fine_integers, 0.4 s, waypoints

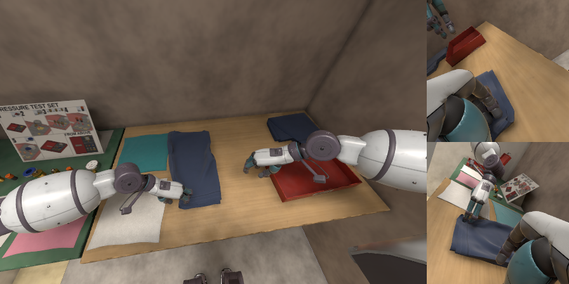R 421 -208 157, 5 20 -98, 31 93 20, 23, tips 21 27 153, 22 89 155, 9 54 92. L 391 126 24, 0 -5 -100, 1 100 -5, 48, tips 21 -24 153, 30 -92 155, 6 -92 154. Base. Camera 157 -9 695, 64 -7 -77, -12 -99 0
42120,-20800,15680,5015,30641,3174,2350,2141,2733,15323,2210,8858,15478,874,5388,9244,39139,12558,2371,93,31379,-803,4784,2120,-2370,15330,2960,-9200,15456,598,-9189,15432,0,0,0

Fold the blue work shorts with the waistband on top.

42138,-20803,15676,5038,30644,3184,2361,2142,2743,15323,2202,8840,15474,866,5433,9256,39213,12027,2419,94,31382,-767,3493,2129,-3097,15332,2959,-8483,15461,601,-8489,15430,15,1,0
